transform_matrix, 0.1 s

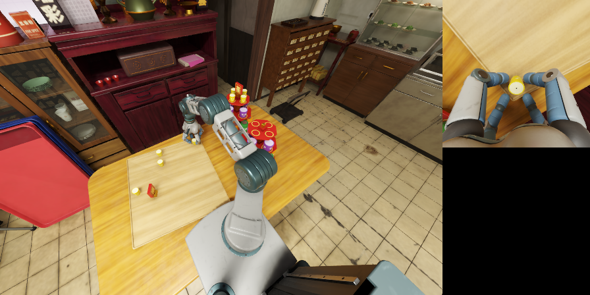R 675 -65 801, 0 0 -100, 100 10 0, 46, tips 0 -33 157, 33 0 157, 0 33 158, -33 0 158. Base. Camera 6 124 1545, 54 -32 -78, -51 -86 0
matrix: -0.097 0.995 -0.002 0.675 0.995 0.097 0.001 -0.065 0.001 -0.002 -1.000 0.801; gripper: 0.046; thumb: 0.000 -0.033 0.157; index: 0.033 0.000 0.157; middle: 0.000 0.033 0.158; ring: -0.033 0.000 0.158
base: 0.000 0.000 0.000

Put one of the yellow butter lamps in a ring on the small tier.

matrix: -0.099 0.995 -0.002 0.674 0.995 0.099 0.002 -0.065 0.002 -0.002 -1.000 0.791; gripper: 0.039; thumb: 0.000 -0.030 0.157; index: 0.029 0.000 0.156; middle: 0.000 0.029 0.157; ring: -0.029 0.000 0.157
